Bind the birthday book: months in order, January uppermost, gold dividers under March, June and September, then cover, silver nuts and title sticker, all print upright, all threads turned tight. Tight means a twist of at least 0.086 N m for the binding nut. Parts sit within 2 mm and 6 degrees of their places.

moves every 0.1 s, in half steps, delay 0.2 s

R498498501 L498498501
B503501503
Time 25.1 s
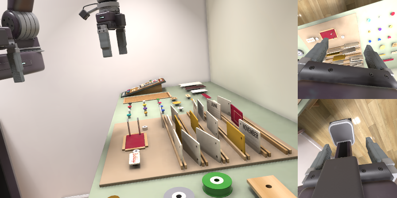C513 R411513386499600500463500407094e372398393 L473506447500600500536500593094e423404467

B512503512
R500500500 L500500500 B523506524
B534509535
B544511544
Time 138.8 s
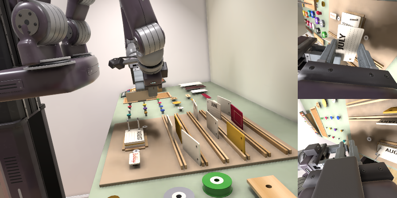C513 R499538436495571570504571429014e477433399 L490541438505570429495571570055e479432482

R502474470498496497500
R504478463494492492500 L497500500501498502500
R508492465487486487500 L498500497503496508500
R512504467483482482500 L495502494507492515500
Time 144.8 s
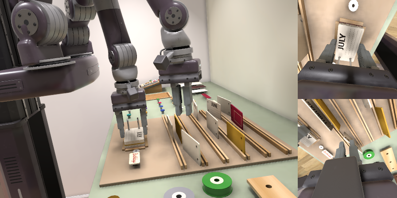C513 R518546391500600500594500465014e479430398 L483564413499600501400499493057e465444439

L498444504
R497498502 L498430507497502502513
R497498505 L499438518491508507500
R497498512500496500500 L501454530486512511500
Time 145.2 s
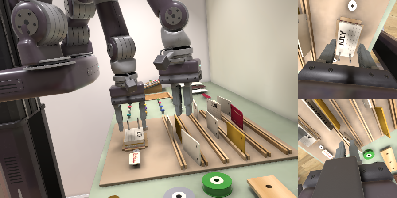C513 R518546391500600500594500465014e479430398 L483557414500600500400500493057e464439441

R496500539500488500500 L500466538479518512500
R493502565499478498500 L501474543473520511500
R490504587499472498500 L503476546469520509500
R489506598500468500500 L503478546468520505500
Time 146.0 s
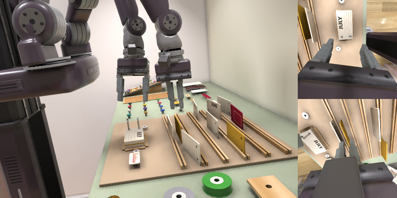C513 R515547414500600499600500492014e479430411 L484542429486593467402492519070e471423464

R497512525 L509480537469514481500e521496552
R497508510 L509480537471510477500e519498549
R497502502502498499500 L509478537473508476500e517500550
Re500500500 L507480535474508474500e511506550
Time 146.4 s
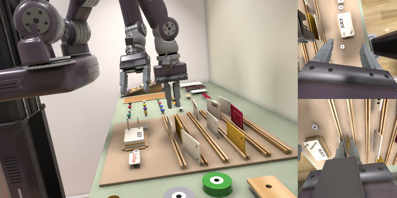C513 R514551425500600499600500505014e480433417 L485537438491584446405509530070e475421476

R498498501500500500500 L507484528481506477500
L503488520488504482500
L500494510493504491500
L500498503498502497500
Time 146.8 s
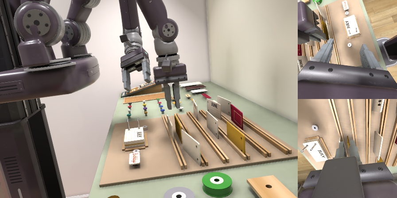C513 R514551426500600500600500505014e480433417 L487533445503573432410532531070e478422487

hold
hold
R497498500
hold
R498500494
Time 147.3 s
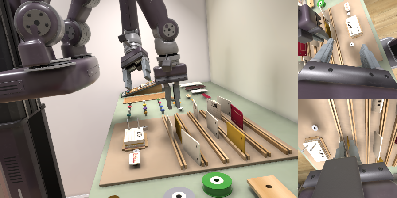C513 R514551426500600500600500505014e480433417 L488532447505571430412537531070e478422489

R498502484
R498508478
R500520477
R499530483
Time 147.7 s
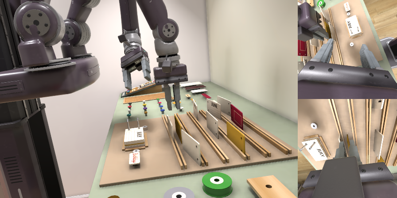C513 R514552423500600500600500505014e480433416 L488532447505571430412537531070e478422489

R499532493
R498528501
R498518501
R497510500
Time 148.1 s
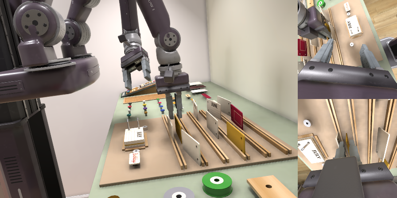C513 R514558421500600500600500505014e484437415 L488532447505571430412537531070e478422489

hold
hold
R498498501500500500486
hold
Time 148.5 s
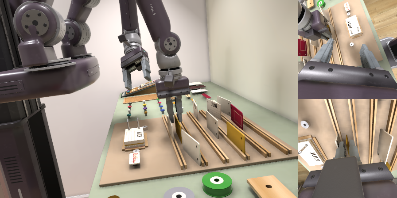C513 R514561421500600500600500505014e485439415 L488532447505571430412537531070e478422489

hold
R497498500
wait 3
R498482501 L498498501499504496500
R498460501 L498498501500508490500
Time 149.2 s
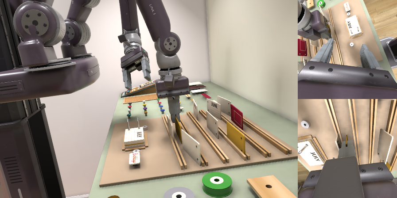C513 R514560421500600500600500505002e485439415 L488532447505571430412537531070e478422489

R497434500 L497498500500516484500
R497414500 L497500500501522479500
R497410500 L497500500503524475500
R496422501501502502500 L498498501502526473500
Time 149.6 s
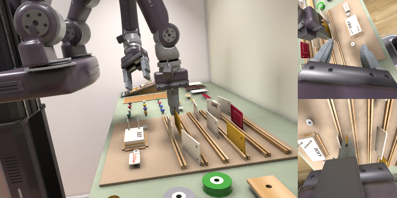C513 R514550421501600500600499505002e478430414 L488532447505570429419544539070e478422489

R495448504505510503500 L498498501502526473500
R493474508509518505500 L500498500502526473500
R490492510511524507500 L500500500502526473500
R487500510513530507500 L497500500502526473500
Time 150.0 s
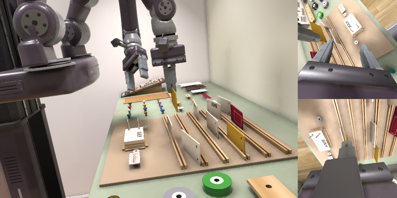C513 R513536421499600503600501500002e472423412 L488532447505571429439558554070e478422489

R486502511516534508500 L497498500502526473500
R484502512515534509500 L497498500502526473500
R484502512516532510500 L498498501502528473500
R487502513516532510500 L498498501501526476500
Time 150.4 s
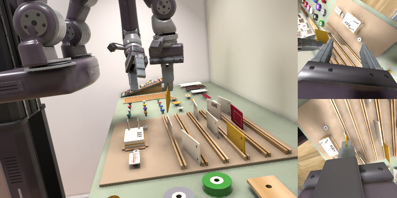C513 R511536423496599512598507480002e472423411 L488532447505571429461567564070e477423489

R489502512516534510500 L500498500501522479500
R487502513514532512500 L499500498501518482500
R484502512514532512500 L497500500501510489500
R484500512514532512500 L497498502501504494500
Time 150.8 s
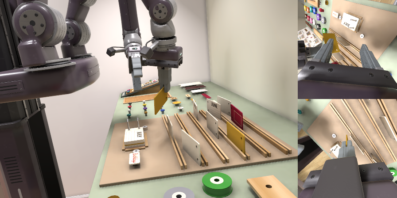C513 R509537426492597525588518457002e473424409 L488532447505570429488571570070e477423489

R487500513514532512500
R487502513514530514500
R487502513514530514500
R487500513516530513500
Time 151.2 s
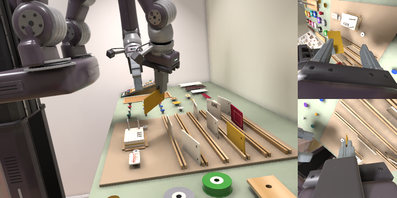C513 R506537429491592537573531439002e473425406 L488532447505571429495571570070e476423490

R486500511517530515500
R486500511515530516500 L497498500
R489500512514530517500
R489500512515528516500 L499500498
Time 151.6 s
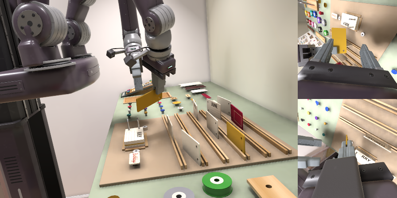C513 R503538431491586550553546429002e475427404 L488532447505571429495571570070e476423490

R487500513515528516500 L498506494
R487500513517528518500 L497510490
R489500512517526518500 L497512487
R489500509514524517500 L499512486
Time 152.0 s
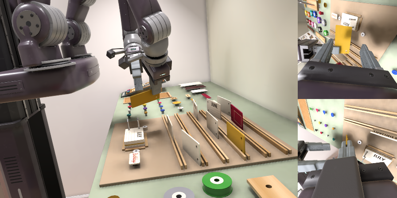C513 R501538434493579561529560425002e476429401 L488533446505571429495571570070e477423489

R491500507510518513500 L500512487
R492500506506512508500 L498510491
R494498505504506505500 L499504496
R497498502
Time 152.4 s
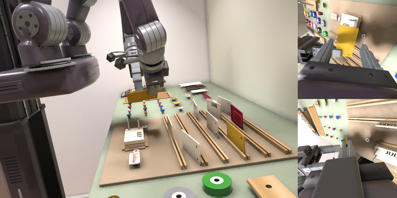C513 R499538436495572569508570429002e477432399 L488536443505571429495571570070e478426486

hold
hold
L501504494
L504510489
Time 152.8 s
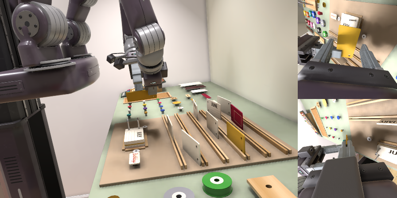C513 R499538436495571571505571430002e478433399 L488537442505571429495571570070e479427485

L506512485
L505514483
L500512487
L498508491
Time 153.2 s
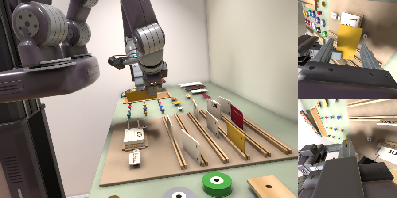C513 R499538436495571571505571430002e478433399 L490539439505571429495571570070e480429483

hold
hold
L498498501500500500481
hold
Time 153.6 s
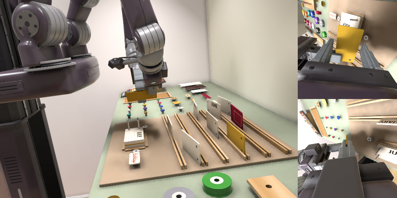C513 R499538436495571571505571430002e478433399 L490541438505571429495571570070e481431481

hold
hold
hold
hold
R498498501500500500512
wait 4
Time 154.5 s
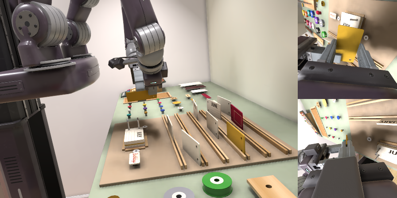C513 R499538436495571571505571430002e478433399 L490541438505571429495571570055e481431481

hold
R498496497
R498490491
R501482482499500498500
R504474469498498497500
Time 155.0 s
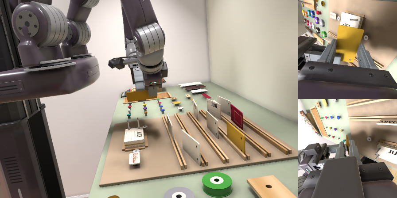C513 R499538436495571571505571430014e478432398 L490541438505571429495571570055e481431481

R510478461494492492500 L497498500501500502500
R518492458486486486500 L498500497503496508500
R525506457481482482500 L495502491507492515500
R528510458479480481500 L493504488510486523500
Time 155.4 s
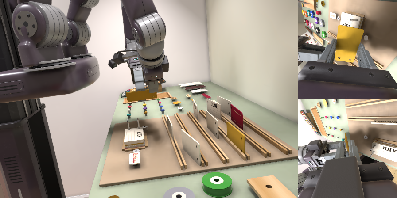C513 R500534430496572569509569428014e475429396 L490541438504571430495570571055e481431481

R528512458479478483500 L492504486514482527500
R528510458479478483500 L490504485515480529500
R528510458479478483500 L489504483516480526500
R525510457478476485500 L489504483517478525500
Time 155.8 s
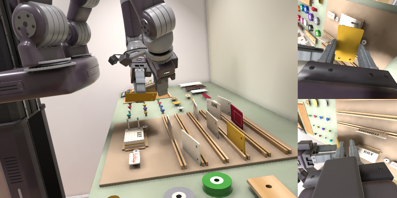C513 R507536420497582557529556422014e475428395 L489542435499576435476563574055e479429477

R525510457479476486500 L490504485519476523500
R528510458479476486500 L492504486517476522500
R528510458477474487500 L493506485519476521500
R529510456477474490500 L492504483521474519500
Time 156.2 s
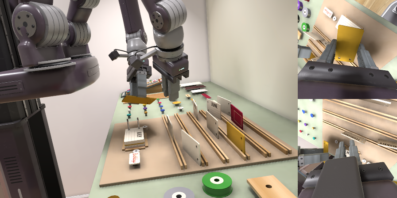C513 R513539410498590544549539422014e477429394 L487543431494584445453546575055e477427471

R529510456477474490500 L490504485519472518500
R528510455477472490500 L492504483520472515500
R528510455478472492500 L492504483518472513500
R528508455477472493500 L493504485520470512500
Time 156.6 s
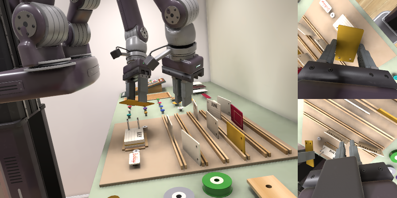C513 R520541400498596528567522429014e480430394 L486545427490590457433526569055e474427465

R526508456477472493500 L493504485522470511500
R526508459478472495500 L493502485520468509500
R523506464480478498500 L493502485519468508500
R516504472484484500500 L493504485519468505500
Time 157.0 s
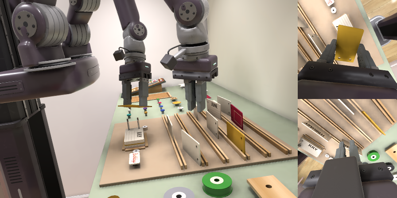C513 R527544390499599512582507443014e484433393 L485546423489595469418509556055e471427459

R509502483490488497500 L493504485520468502500
L493504485520466499500
L495502484519466498500
R498498501 L493502485519464498500
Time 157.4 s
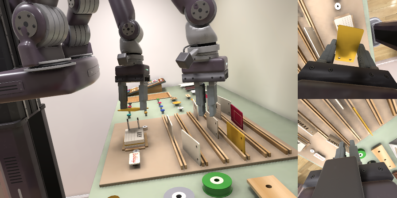C513 R531546383500600501589501455014e487435393 L484547420491598481406498535055e467429454

L493506485516466498500
L496512485513468494500
L497516487512472493500
L495520491509480495500
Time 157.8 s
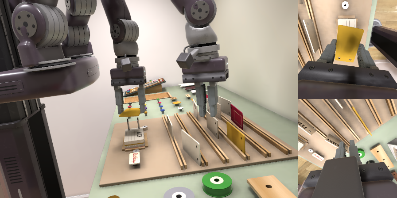C513 R531546383500600501589500455014e487435393 L483548416496600493401496509055e464431448

L496518495503490498500
hold
R497496502498500501500 L498502501500498500500
hold
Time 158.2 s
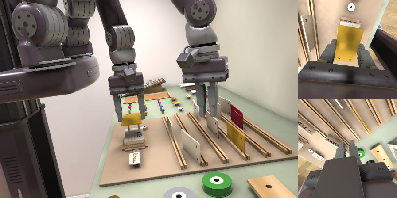C513 R531546383500600501589500455014e487435393 L483553413499600500400499494055e462436443

R498498501
L497498502
hold
L498500501
L498506501499500498500
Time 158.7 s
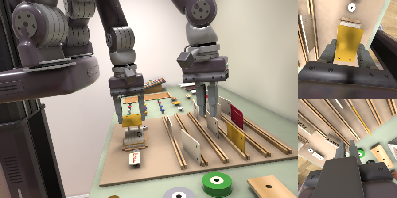C513 R531545383500600500589500455014e487435393 L483553413499600500400499493055e463436443

L497514502
L497520502
L498528501
L498536501
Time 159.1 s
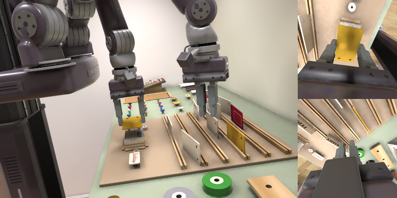C513 R531545383500600500589500455014e487435393 L483556413500600500400500493055e463438442

L497532502
L498518501
L498508501
hold
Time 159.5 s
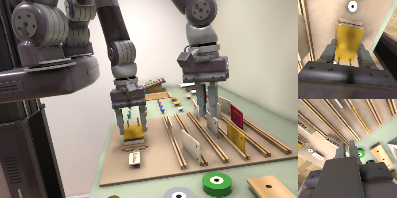C513 R531545383500600500589500455014e487435393 L483563413500600500400500493055e465443440

L497500502500500500510
hold
L498498501
hold
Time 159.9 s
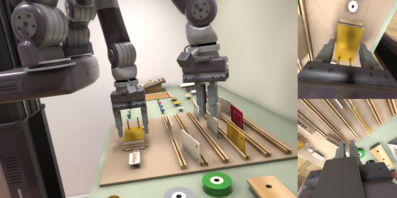C513 R531545383500600500589500455014e487435393 L483563413500600500400500493065e465444439

hold
L498498501500500500492
hold
hold
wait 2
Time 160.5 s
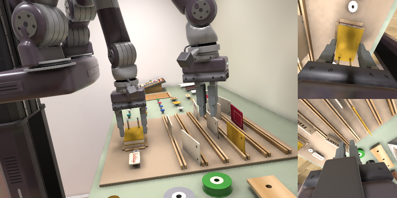C513 R531545383500600500589500455014e487435393 L483563413500600500400500493057e465444439

R499498506 L497484502
R501498514500498500500 L497466502
R506498539500490500500 L498446504
R513498564500484500500 L499432508497504502513
R517500586500480500500 L499440521491510507500
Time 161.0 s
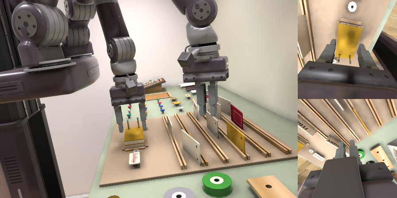C513 R532546385500600500590500457014e487435394 L483559413500600500400500493057e464441441

R521502601502476499500 L501456533483514511500
R522502608502472499500 L501470540477518513500
R522500608502472499500 L502476544472520512500
R522500605502474499500 L503478546468520508500
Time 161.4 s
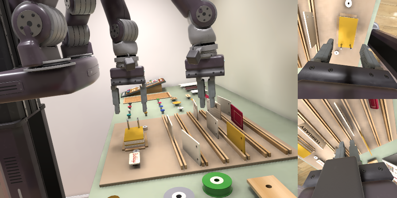C513 R536546404500600500596500472014e489436404 L483547418494599490400494502070e464430449

R521500603502476499500 L503478546468520502500
R520502602502476499500 L504478543468520498500e528480552
R520500599502474499500e508528552 L505476542467518493500e530484550
R522500598502474499500 L507478541466516489500
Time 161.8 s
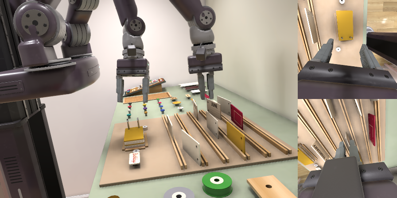C513 R541547427500600500600500492014e492439416 L484542428487594469402492518070e469424462

R519502595502476499500 L507480541468514485500
R520502589502478499500 L508478539469512481500
R517504579502480499500 L507478538471512477500
R513510564502484499500 L509480537474510474500
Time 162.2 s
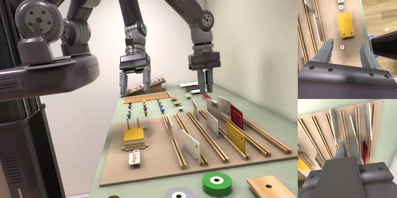C513 R545547448500600500599500511014e494445428 L485537437490584447405507529070e475421474

R509514547502490499500 L509482534476508473500
R506512526502494499500 L506484526481506479500
R502506509 L504490518488502484500
L501494507e500506516
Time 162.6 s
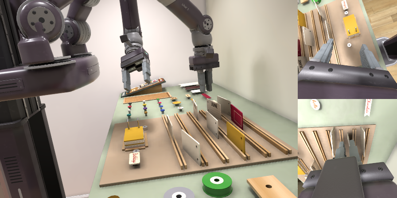C513 R548550461500600500598500521014e496452436 L487533445502573432410531532070e478422485

Le497502505
R499498498 L496500498500502500500
L497500500
hold
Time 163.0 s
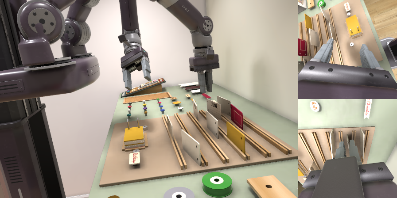C513 R548550461500600500598499521014e496453436 L488532447505571429412537531070e479422489

R499500498
R498502488
R499508480498500501500
R501520482
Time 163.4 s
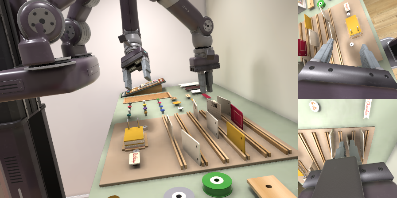C513 R548551461500600500598499521014e497453436 L488532447505570429412537531070e479422489

R501532489
R501536494
R499532498
R497522500
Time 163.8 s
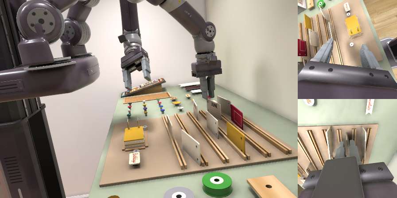C513 R549556458500600500598501521014e498456435 L488532447505570429412537531070e479422489

R497510500
hold
hold
R498498501500500500486
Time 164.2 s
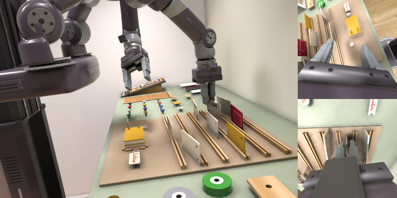C513 R549561458500600500598500521014e499460435 L488532447504570429412537531070e479422489

hold
hold
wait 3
R499482498 L499498498501504494500
R499460498 L499498498500508490500
